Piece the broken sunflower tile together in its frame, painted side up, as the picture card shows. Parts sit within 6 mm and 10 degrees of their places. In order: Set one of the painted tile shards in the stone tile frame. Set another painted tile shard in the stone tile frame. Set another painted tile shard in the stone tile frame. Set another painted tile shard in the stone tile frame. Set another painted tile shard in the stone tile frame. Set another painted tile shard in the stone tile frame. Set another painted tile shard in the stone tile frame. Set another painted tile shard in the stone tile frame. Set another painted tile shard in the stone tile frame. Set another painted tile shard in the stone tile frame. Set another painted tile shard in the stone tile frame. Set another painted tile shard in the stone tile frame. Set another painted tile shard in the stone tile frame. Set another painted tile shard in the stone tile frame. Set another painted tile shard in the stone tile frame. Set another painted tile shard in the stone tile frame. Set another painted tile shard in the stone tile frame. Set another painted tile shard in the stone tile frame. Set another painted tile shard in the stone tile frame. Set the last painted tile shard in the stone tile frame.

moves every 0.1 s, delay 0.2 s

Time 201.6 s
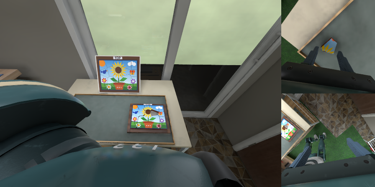C546 R610527259499600500585501447110e605487185 L384639325501600501583499556057e381522284 E532546

hold
L500501500
L500506500
L500512501
L500514501
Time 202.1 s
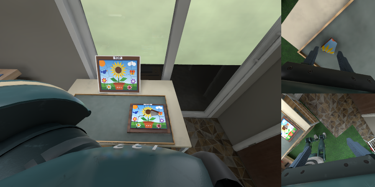C546 R610527259499600500585501447110e605487185 L384640325501600501583499556057e381522284 E532546

L499512500
L500507500
L500503500
hold
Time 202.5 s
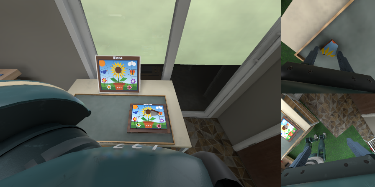C546 R610527259499600500585501447110e605487185 L384645325501600501583499556057e381525287 E532546

hold
L500500500499500500483
hold
L500500501500500500500
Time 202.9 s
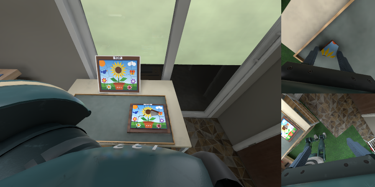C546 R610527259499600500585501447110e605487185 L384645325501600501583499556057e381525288 E532546

hold
hold
hold
L500491500500500500490
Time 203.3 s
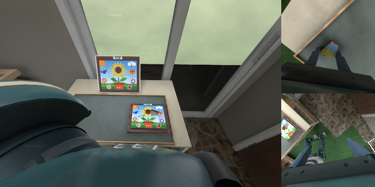C546 R610527259499600500585501447110e605487185 L384645325501600500583499556047e381525288 E532546

L501481500
L505475500500502500500
L512476501500505500500
L524478504500510500500e500491489
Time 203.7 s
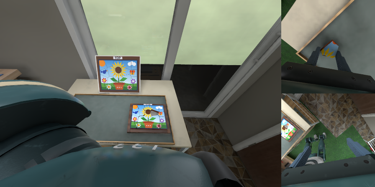C546 R610527259499600500585501447110e605487186 L385639325501600500583499555047e381521284 E532546

L537481506500515500500
L551488508500521500500
L561496508500525500500
L567501509500527499500
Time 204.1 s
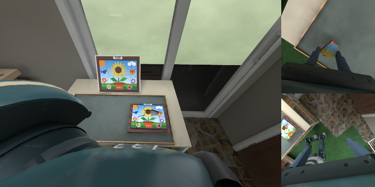C546 R610527259499600500585501447110e605487186 L399631327500600500593500536047e382518283 E532546

L568501509500527499500
L568501509500527500500
L568500510500528500500
L567500510500527499500
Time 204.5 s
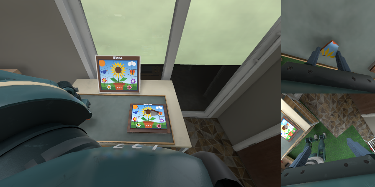C546 R610527259499600500585501447110e605487186 L427631331500600500600500497047e384527295 E532546

L567500509500527499500
L567500509500528499500
L568500509500528500500
L568501509500527500500e543539542
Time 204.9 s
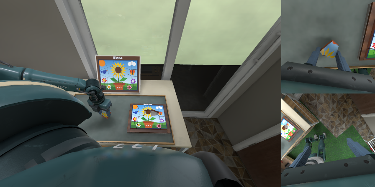C546 R610527259499600500585501447110e605487185 L455631335500600500591499458047e392543311 E532546

L568500509501527500500
L567500510501528500500
L567500509500528500500
L567500509500528499500
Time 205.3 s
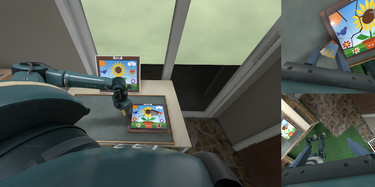C546 R610527259499600500585501447110e605487185 L483631338500600500567500426047e411558327 E532546

L565500508500527499500
L558504507500524500500
L548508506500519500500
L534509504501514500500
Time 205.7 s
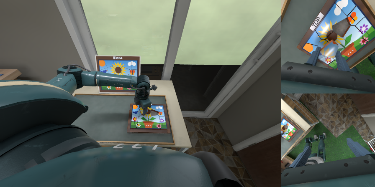C546 R610527259499600500585500447110e605487185 L509632342499600500534500406047e436566336 E532546

L523508503501510499500
L514505502500506499500
L508503501
L503501500500501500500
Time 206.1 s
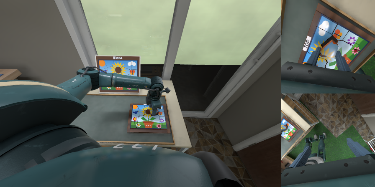C546 R610527259499600500585501447110e605487185 L520635343500600500519500402047e447568337 E532546

hold
hold
L500500500
L500502501
L500503502
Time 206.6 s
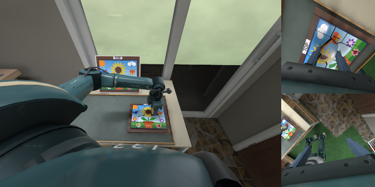C546 R610527259499600500585501447110e605487185 L521635343500600500518500402047e448568337 E532546

L500505501
L500505500501500500500
L499505500
L500505500
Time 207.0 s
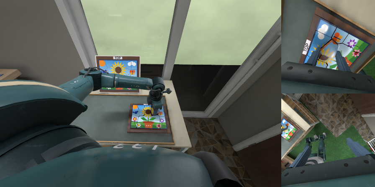C546 R610527259499600500585501447110e605487185 L521637344500600500518500402047e448569337 E532546

L500505500
L500505499
L500505500
L500505500
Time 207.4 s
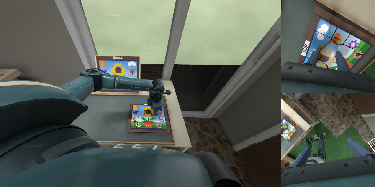C546 R610527259499600500585501447110e605487185 L521639344499600501518501402047e448570337 E532546

hold
hold
L500501500500500500510
L500501500500500500506
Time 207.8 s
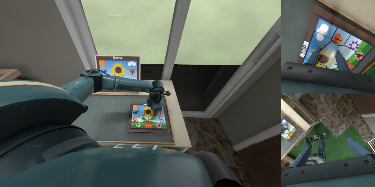C546 R610527259499600500585501447110e605487185 L521640344500600501518501402047e448570337 E532546

hold
hold
hold
hold
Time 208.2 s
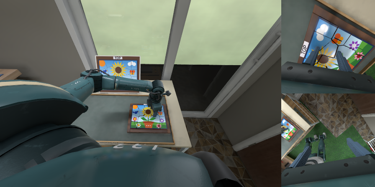C546 R610527259499600500585501447110e605487186 L521640344500600501518501402053e448570337 E532546

L499492500
L499483500
L501480500
L501482497500500500540
L501473494499500500540
L500462492499500500540
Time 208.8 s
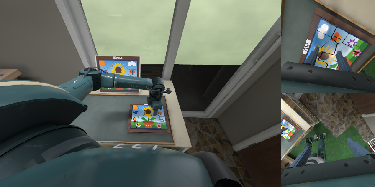C546 R610527259499600500585501447110e605487185 L521634344500600501518501402053e447568338 E532546

L500455491500500500538
L501454491500500500500e499478507
L501462492e501483505
L500473494e501489503
